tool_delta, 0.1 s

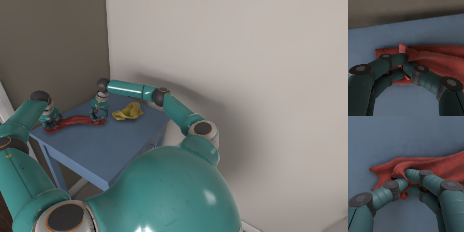R -329 704 800, -23 97 -1, -97 -23 -5, 0, tips 0 -5 143, 12 7 145, -12 7 145. L -522 695 713, -18 91 36, 65 -17 74, 0, tips 0 5 142, 12 -7 145, -12 -7 145. Base. Camera 1530, 10 60 79, 99 -16 0

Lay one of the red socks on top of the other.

R501497503500500500500t500493500i500506500m500506500 L497497503t500507501i500494500m500495500 B500500500
